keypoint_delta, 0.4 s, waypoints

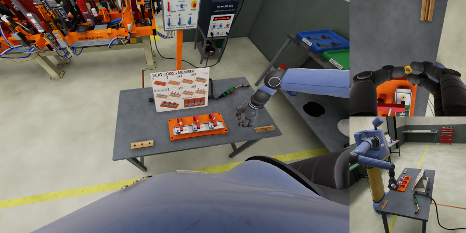R 443 754 430, 0 100 0, 14 0 -99, 6, tips 0 -17 159, 15 14 160, -15 9 159. Base. Head -8 58. Camera 843, 0 85 53, 100 1 0

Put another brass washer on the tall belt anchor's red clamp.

R381489504499500493497500506t500503498i500495498m500500500 B500500500 E504498
